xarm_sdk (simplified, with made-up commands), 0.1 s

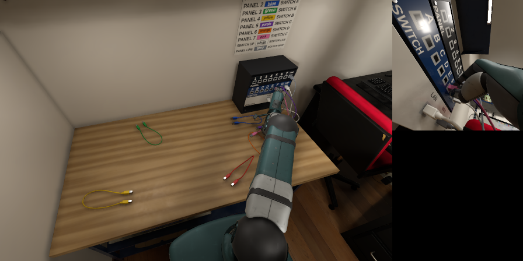R 701 -487 954, 78 -62 -10, 8 -6 99, 0, tips 15 36 124, 16 56 126, 6 45 63. Base. Head -15 49. Camera 15 153 1562, 64 -17 -75, -26 -97 0
arm.set_servo_cartesian([700.6, -486.9, 953.9, 95.8, -0.1, 51.8])
arm.set_gripper_position(0)
arm.move_thumb(14.9, 35.7, 123.7)
arm.move_index(16.0, 56.2, 125.7)
arm.move_middle(6.1, 44.9, 62.9)
base.move(0.0, 0.0, 0.0)
head.move(-14.8, 48.7)

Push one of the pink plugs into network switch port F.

arm.set_servo_cartesian([701.9, -486.2, 953.2, 95.8, -0.2, 51.8])
arm.move_thumb(19.2, 67.2, 108.3)
arm.move_index(23.0, 23.2, 107.1)
arm.move_middle(6.1, 44.8, 62.7)
